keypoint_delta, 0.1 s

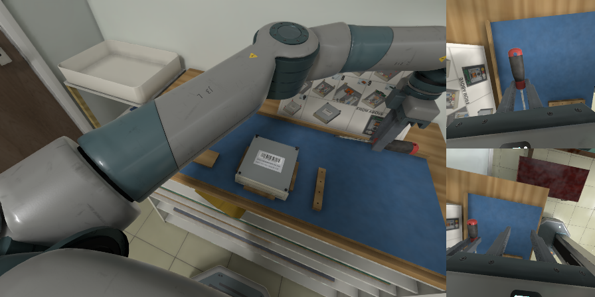R 467 315 162, -2 100 1, -36 0 -93, 55. L 437 419 371, 2 100 -1, -35 0 -94, 25. Camera 511, 0 77 64, 100 0 0

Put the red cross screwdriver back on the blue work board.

R501502498503500498502499498 L509547498497501514490501496
